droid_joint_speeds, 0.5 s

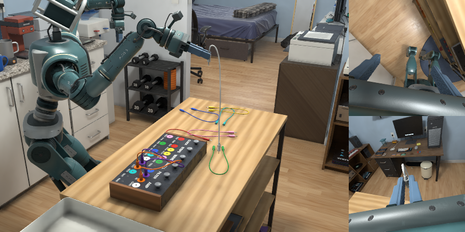R joints 105 79 -60 81 63 -70 17, 513 -618 1301, 86 -34 -37, -37 -93 -1, 11. L joints -20 126 52 115 -48 96 -130, 331 252 1152, 0 0 -100, 0 -100 0, 110. Torso joints 360. Base. Camera 109 -1764 1621, 23 88 -41, 97 -25 1

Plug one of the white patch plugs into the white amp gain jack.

[0.00, 0.00, 0.00, 0.00, 0.00, 0.00, 0.00, 1.00, 0.00, 0.00, 0.00, 0.00, 0.00, 0.00, 0.00, 0.00, 0.000, 0.000, 0.000, 0.000]
